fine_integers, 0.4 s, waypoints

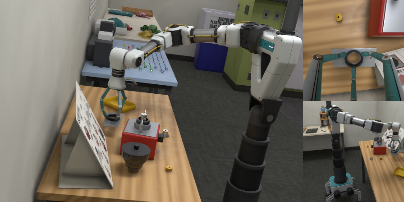R 615 -261 76, -1 0 -100, 75 66 -1, 54, tips 0 -32 198, 30 17 199, -29 18 199. Base. Camera 923 1397 772, -26 -91 -33, -96 23 14
61548,-26101,7636,-12960,-28461,59,5443,0,-3210,19816,2956,1750,19873,-2941,1782,19931,0,0,0

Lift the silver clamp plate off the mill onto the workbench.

62757,-28606,2281,-12999,-28552,39,3985,0,-219,18923,-1303,-598,18173,1254,-596,18235,3,24,1
